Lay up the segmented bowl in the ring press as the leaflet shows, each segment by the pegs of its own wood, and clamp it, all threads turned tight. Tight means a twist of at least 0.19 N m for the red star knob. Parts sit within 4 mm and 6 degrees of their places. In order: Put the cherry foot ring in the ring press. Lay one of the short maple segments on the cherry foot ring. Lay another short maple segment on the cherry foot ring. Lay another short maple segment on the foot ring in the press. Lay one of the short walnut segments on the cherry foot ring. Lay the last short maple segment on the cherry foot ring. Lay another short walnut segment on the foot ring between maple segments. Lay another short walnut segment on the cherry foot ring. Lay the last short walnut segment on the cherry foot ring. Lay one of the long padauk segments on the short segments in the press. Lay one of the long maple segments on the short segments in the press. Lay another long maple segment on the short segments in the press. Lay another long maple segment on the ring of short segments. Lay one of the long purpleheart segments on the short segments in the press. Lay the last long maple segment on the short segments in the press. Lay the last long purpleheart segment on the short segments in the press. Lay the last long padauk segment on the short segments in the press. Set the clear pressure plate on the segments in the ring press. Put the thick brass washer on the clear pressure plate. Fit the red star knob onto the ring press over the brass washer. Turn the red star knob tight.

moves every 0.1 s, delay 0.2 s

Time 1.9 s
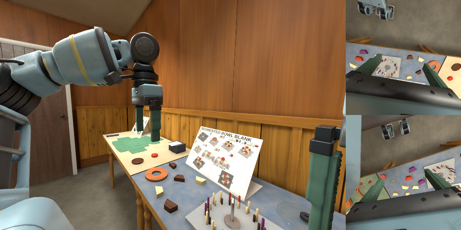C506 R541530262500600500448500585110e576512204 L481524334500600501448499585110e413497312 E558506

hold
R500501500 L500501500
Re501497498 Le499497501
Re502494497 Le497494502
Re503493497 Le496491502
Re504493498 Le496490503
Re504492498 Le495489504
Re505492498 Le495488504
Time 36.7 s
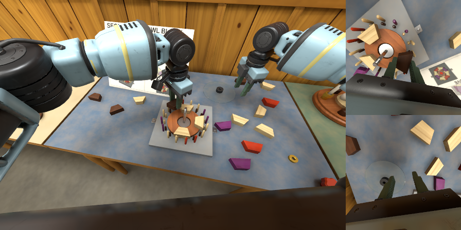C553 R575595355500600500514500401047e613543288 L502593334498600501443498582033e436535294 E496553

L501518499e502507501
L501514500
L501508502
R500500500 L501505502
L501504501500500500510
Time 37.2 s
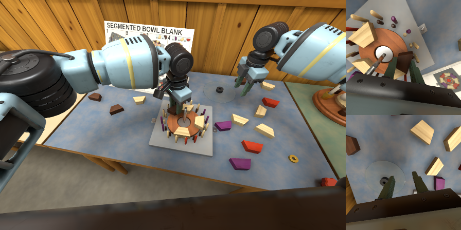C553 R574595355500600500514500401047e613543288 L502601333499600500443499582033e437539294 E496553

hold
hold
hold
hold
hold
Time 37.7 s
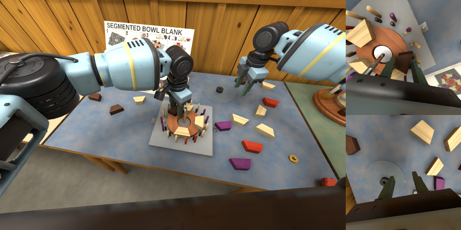C553 R574595355500600500514500401047e613543288 L502603334499600500443499582043e437540294 E496553

L500490500
L499481501
L496479502500501500500
L491484504500503500504
L480491510500507500500
L468497517500510500500e481497499
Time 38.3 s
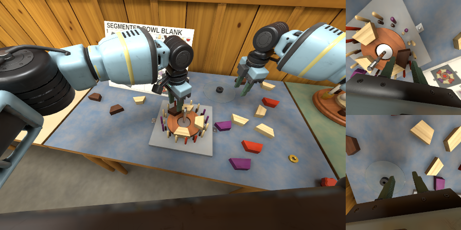C553 R574595355500600500514500401047e613543288 L501596335499600501444499583044e436537294 E496553

L458503523500512500500e476500498
L452506525500514500500e474502497
L449510526500515501500
L450510526500515501500
L454514523500514500500
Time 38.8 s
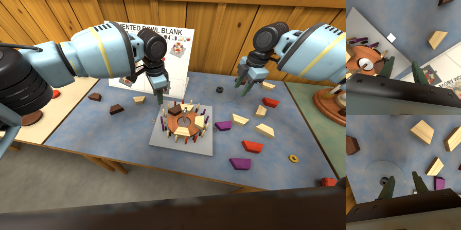C553 R574595355500600500514500401047e613544288 L481596345499600500463499593047e426537293 E496553

L460513520500512500500
L470511515500509501500
L481508510501506501500
L491505505
L497502502
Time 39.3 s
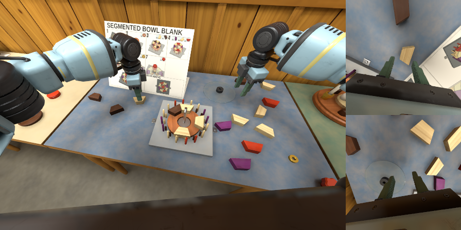C553 R575595355500600500514500401047e613543288 L459602356499600500484500599047e418542292 E496553

L500500500500500500500
hold
hold
hold
L501509500
L501518500500499499500
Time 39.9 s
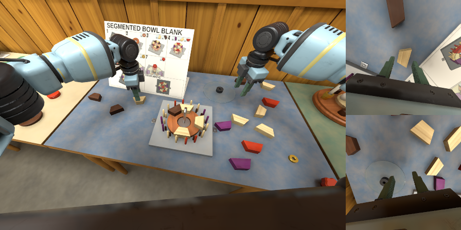C553 R574595355500600500514500401047e613543288 L458603356498600501486499599047e417543292 E496553

L500519499e501507501
L500514500
L500507500
hold
L500500500
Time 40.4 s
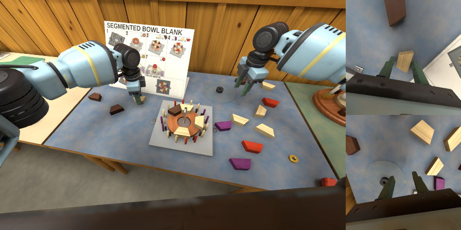C553 R574595355500600500514500401047e613543288 L458611356499600501485499599047e417546292 E496553

L500500500500500500460
L500500500500500500460
L500501500500500500460
L500501500500500500490
L500501500500500500490
L500501500500500500490
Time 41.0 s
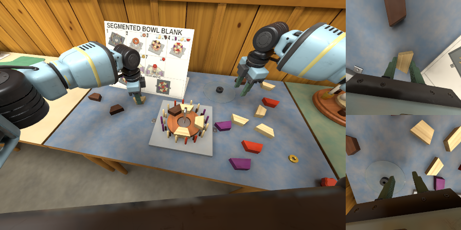C553 R574595355500600501514500401047e613543288 L458611356499600501485499599033e417546292 E496553

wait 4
L501492500
L503483498500498500500
L511476491500489500500
L521475482500480500500
L531474473500472500500e498482499
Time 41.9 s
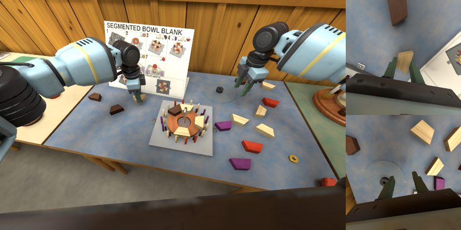C553 R574595355500600500514500401047e613543288 L459606355499600501481499598033e417544291 E496553

L538475467499465500500e502481499
L541478465499461500500e509482501
L543480464500460499500
L542487464500461499500
L541493464499461500500
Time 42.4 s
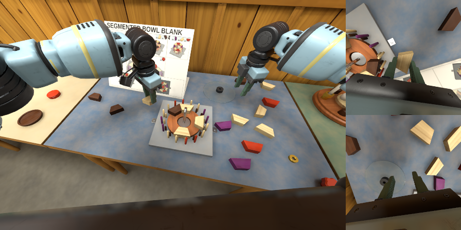C553 R574595355500600501514501401047e613543288 L478593339499600501429498570033e418535292 E496553

L534499471499467500500
L524504480500477499500e513497502
L513505489500487499500
L504502496
hold
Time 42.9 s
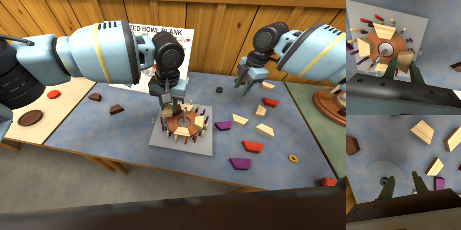C553 R574595355500600500514500401047e613543288 L496592324499600501402499520033e426532293 E496553

hold
L500509500
L500518500499499500500
L500521500
L500518500
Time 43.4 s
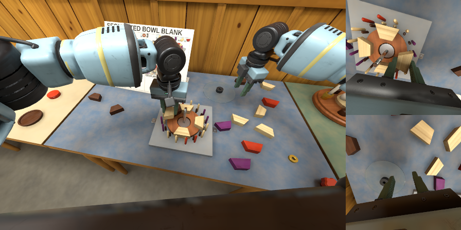C553 R574595355500600501514500401047e613543288 L496595324500600501402499518033e426532293 E496553

L500514501
L500509502
L500505502
L500503501500500500510
hold
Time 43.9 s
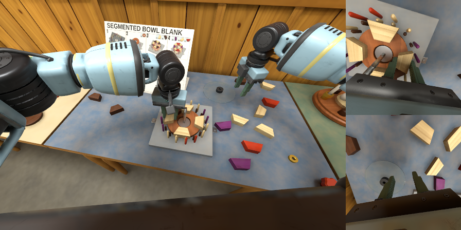C553 R574595355500600500514500401047e613543288 L496602324500600500401500517033e427538294 E496553

hold
hold
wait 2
L500489500
L498479500500501500500
L492479500500503501500e494485498
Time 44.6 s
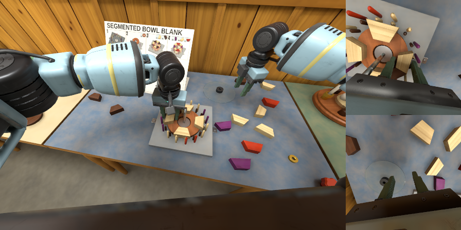C553 R574595355500600500514500401047e613543288 L496603324500600500401500517043e427538294 E496553

L483486499500506500504
L466493498500513500500
L450499496500518500500
L441501495500522500500e447501483
L437503495499524500500e448500479
